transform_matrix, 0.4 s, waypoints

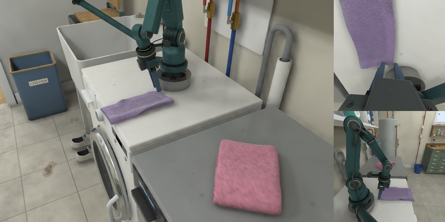R 108 -36 38, -15 18 -97, -77 -64 0, 25. Camera 990 275 595, -77 -24 -59, -29 96 0
matrix: 0.618 -0.772 -0.149 0.108 -0.751 -0.636 0.180 -0.036 -0.234 0.001 -0.972 0.038; gripper: 0.025

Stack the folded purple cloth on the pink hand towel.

matrix: 0.622 -0.778 -0.082 0.119 -0.772 -0.628 0.103 -0.036 -0.132 -0.001 -0.991 0.065
